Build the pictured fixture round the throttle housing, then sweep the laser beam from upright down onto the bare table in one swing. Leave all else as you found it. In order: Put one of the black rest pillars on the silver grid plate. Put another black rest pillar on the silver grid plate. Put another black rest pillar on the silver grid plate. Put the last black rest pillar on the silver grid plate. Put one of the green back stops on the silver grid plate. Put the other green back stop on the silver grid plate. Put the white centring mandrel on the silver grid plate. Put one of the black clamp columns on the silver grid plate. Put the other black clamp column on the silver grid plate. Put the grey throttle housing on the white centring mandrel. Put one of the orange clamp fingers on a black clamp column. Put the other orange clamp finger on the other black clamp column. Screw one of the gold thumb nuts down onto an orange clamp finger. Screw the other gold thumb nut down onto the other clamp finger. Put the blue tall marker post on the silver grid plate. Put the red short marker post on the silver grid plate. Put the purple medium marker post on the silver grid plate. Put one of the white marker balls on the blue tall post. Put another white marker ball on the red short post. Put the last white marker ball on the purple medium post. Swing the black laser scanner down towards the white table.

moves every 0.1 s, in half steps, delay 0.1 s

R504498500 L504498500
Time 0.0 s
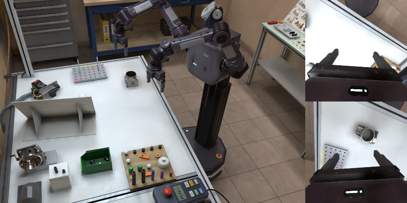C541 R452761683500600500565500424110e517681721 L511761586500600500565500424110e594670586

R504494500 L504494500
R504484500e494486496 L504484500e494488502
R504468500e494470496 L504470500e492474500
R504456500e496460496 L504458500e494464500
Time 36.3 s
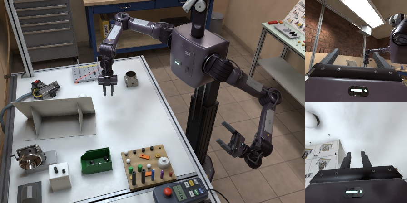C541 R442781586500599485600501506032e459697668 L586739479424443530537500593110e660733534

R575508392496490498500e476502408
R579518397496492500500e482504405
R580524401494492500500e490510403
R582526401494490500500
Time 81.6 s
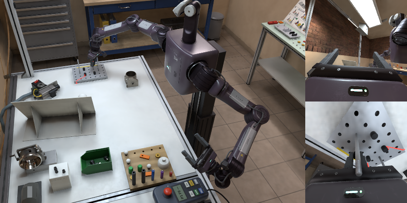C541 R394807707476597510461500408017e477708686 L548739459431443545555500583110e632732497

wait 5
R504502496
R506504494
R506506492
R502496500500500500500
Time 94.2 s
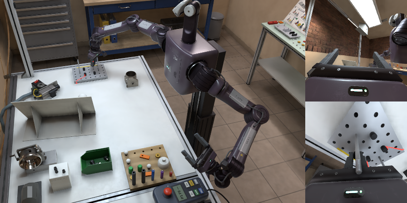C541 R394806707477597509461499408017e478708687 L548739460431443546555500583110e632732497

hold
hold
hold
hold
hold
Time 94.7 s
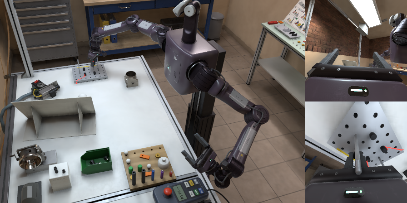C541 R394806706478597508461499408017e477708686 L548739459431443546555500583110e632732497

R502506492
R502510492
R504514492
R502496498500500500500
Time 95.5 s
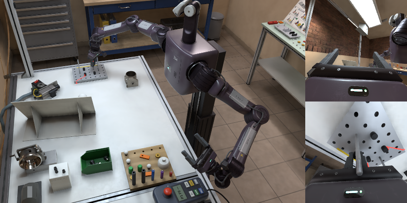C541 R394807707477597509461499408017e477709686 L548739459431443545555500583110e632732497

hold
hold
R502498496
R502500494
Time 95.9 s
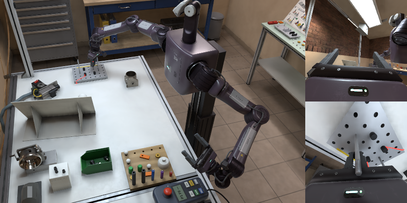C541 R394807707478597509461499408017e477709686 L548739459431443545555500583110e632732497

R502504494
R502508496
R504510498
R504512498
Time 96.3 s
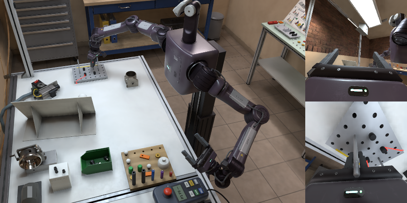C541 R394808706478597508461498408017e476710685 L548739459431443545555500583110e632732497

R504512498
R504498500500500500500
R504492500502500502500
hold
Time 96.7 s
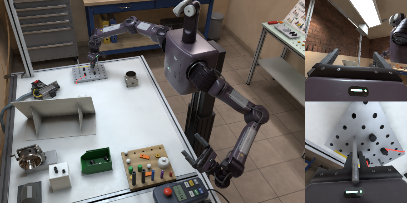C541 R394809706480598507461498408017e475710684 L548739459431443545555500583110e632732497

hold
hold
hold
R504494498502500502500
R506480498
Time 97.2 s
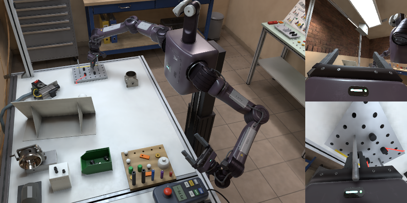C541 R394808706478597508461499408017e476710685 L548739459431443545555500583110e632732497

R506464498
R506450500
R502446498
R500444498500494500500
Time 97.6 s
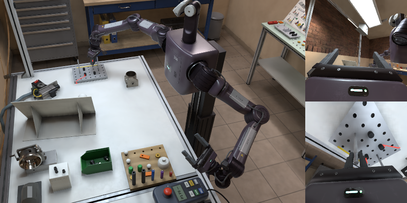C541 R395799706477597509461499408017e479706688 L548739459431443545555500583110e632732497

R502442496500486502500
R508440493502472502500
R513436489504460502500
R513432487504454504500
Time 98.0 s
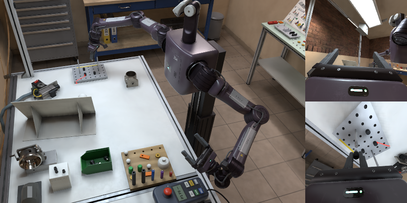C541 R395786704475597505480500402017e485703692 L548739459431443546555500583110e632732497

R511430487502452504500
R511440487502456502500
R509452489502464502500
R506466492502474502500
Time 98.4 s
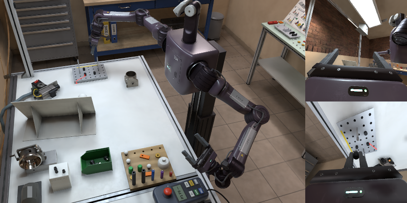C541 R397774702472596499510502401017e489701695 L548739459431443545555500583110e632732497

R506476496502482502500
R506488498
R502494498500498500500
hold
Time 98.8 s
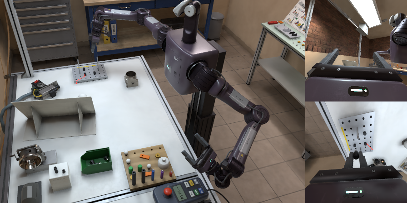C541 R398770701471596497521503402017e491701696 L548739459431443545555500583110e632732497

hold
B500499500
B504491500
B509478500
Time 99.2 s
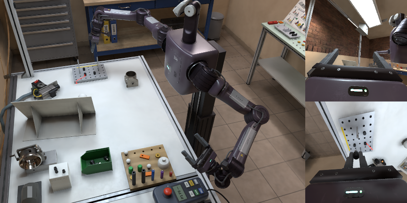C541 R397770701471596497521503402017e490701697 L548739460431443545555500583110e631732498

B515465500
B518458500
B518458500
B514466500
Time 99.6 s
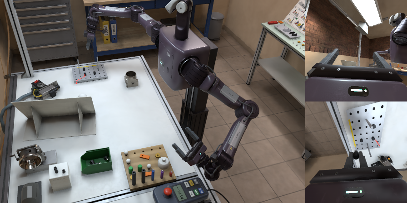C541 R385771713471596496521503402017e480701706 L536739471431443546555500583110e622733508

B509479500
hold
hold
hold
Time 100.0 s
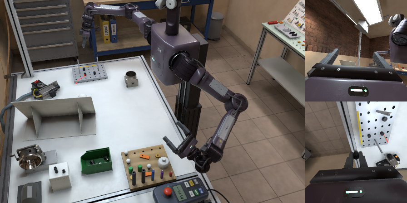C541 R380770718471596497521503402017e473701714 L530739477431443545555500583110e613732514

hold
hold
hold
hold
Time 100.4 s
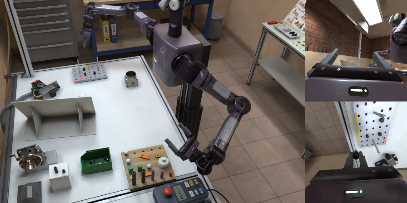C541 R379771718471596497521503402017e472701713 L529739477431443545555500583110e614733515

hold
hold
hold
R504504496500492500500
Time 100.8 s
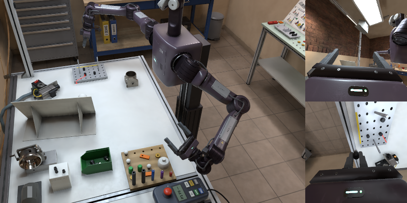C541 R380770718471596497521503402017e472701713 L530739477431443545555500583110e614732515

R504512494500482498500
R508518493500472498500
R513522489500462498500
R517526487500452498500
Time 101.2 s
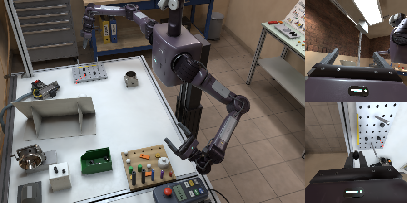C541 R381774717474596491541502409017e472701713 L530739477431443545555500583110e614732515

R519530483500444498500
R519534483500442498500
R519536483500442498500
R519536483500440498500
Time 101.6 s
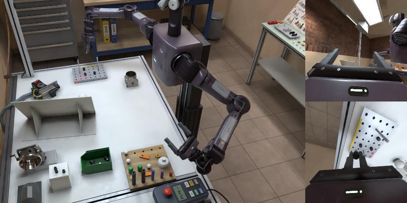C541 R384781714481597482572502430017e469702712 L530739477431443545555500583110e614732515

R521536483500440498500
R521534485500440498500
R521534485500440498500
R521534485500440500500
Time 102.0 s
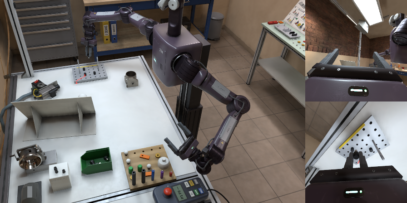C541 R389791710494597475597500475017e462705706 L530739477431443545555500583110e614732515

R521534485500440500500
R521534487500440500500
R521534487500442500500e468508472
R519532489500448500500e476506472
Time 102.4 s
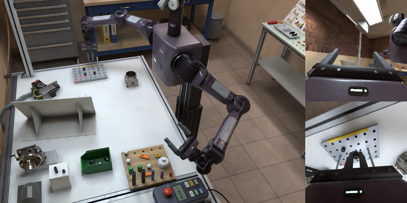C541 R392798707504597475599500514017e457707702 L530739477431443545555500583110e614732515

R515526491500456500500
R512524495500468500500
R510522497500480500500
R506522498500490500500
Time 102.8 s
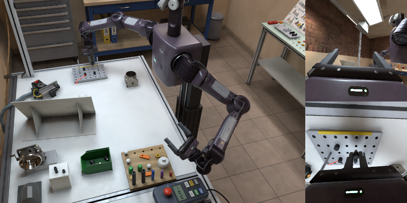C541 R395804706512597477590499543017e452709697 L530739477431443545555500583110e614732515

R504520498500494502500
R504510498
hold
R502498500
